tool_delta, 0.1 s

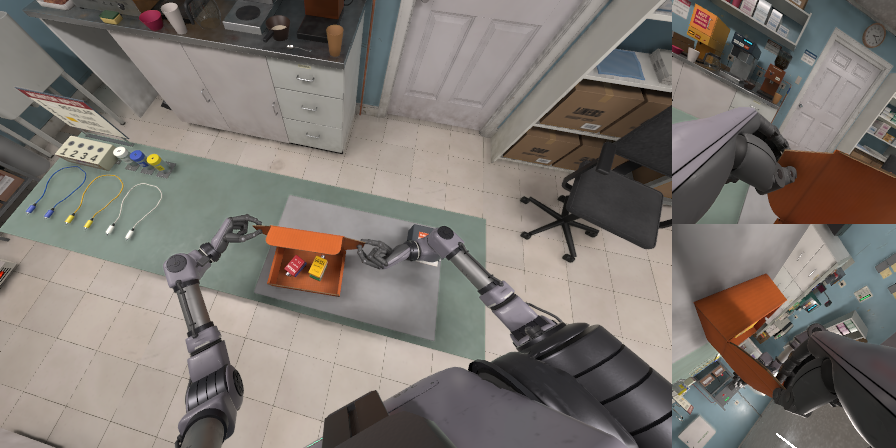R 83 679 194, -85 -19 48, -51 14 -85, 5, tips 15 38 123, 21 57 125, 5 58 124, -11 40 65, -27 38 58. L -251 674 249, 90 37 21, 16 17 -97, 10, tips 15 -34 124, 22 -60 125, 5 -59 125, -11 -40 66, -27 -37 59. Base. Camera 869, 0 93 36, 100 0 0

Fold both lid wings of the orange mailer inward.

R500501502500500500503t500495501i500503501m500497501r500499501l500500502 L501501501499500500495t500497500i500503500m500504500r500500501l500500500 B500500500
